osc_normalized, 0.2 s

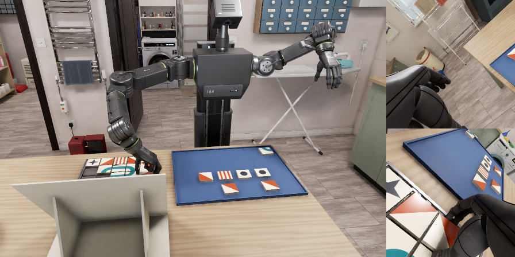R 513 -369 891, 1 -13 -99, -1 99 -13, 49, tips 13 6 104, 20 68 105, 5 67 104, -9 36 47, -18 35 43. L 417 323 1187, 0 0 -100, -100 -1 0, 81, tips 13 10 103, 18 -89 104, 3 -90 105, -11 -90 102, -24 -88 86. Base. Camera 1355 -296 1475, -89 11 -44, 12 99 0

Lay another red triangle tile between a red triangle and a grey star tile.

[0.022, 0.058, 0.092, 0.000, 0.000, 0.000, -0.42, 0.000, -0.031, 0.000, 0.000, 0.031, -0.001, 0.000, 0.036, -0.001, 0.000, 0.000, 0.000, -0.002, -0.007, 0.006, 0.002, -0.001, -0.001, 0.000, 0.000, 0.000, -1.00, 0.000, 0.000, 0.000, 0.000, 0.000, 0.000, 0.000, 0.000, 0.000, 0.000, 0.000, 0.000, 0.000, 0.000, 0.000, 0.000, 0.000, 0.000]
